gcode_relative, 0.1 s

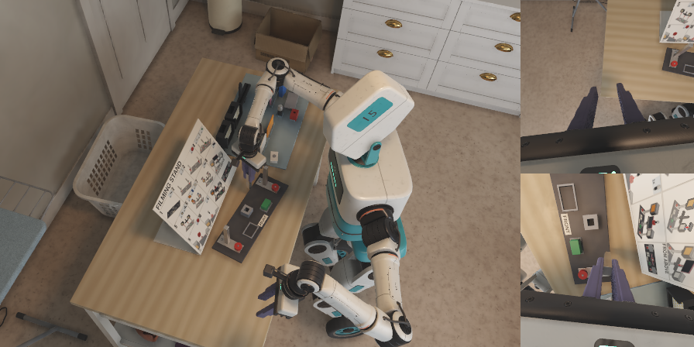R 417 -168 137, 0 -1 -100, 68 -74 1, 15. L 430 428 381, 43 -8 -90, -20 -98 -1, 39. Base. Camera 507 923 1780, -7 -56 -83, -100 10 2

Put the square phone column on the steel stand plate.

T1 G91 G1 X4.5 Y23.4 Z-0.9 A0.0 B0.0 C3.7 S0.0
